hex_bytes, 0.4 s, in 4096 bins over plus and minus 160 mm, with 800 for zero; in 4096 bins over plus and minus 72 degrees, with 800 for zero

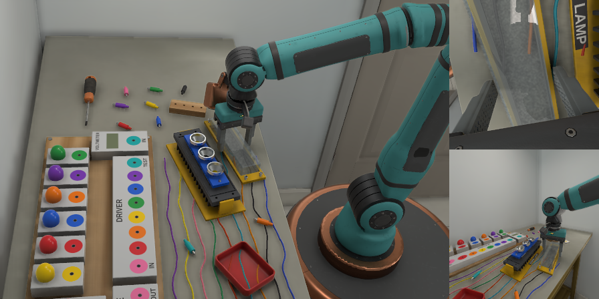R 121 944 1118, 0 100 0, -92 0 -40, 66. Camera 971, 7 65 75, 99 -10 0

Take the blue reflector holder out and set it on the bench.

80180356A800800800667
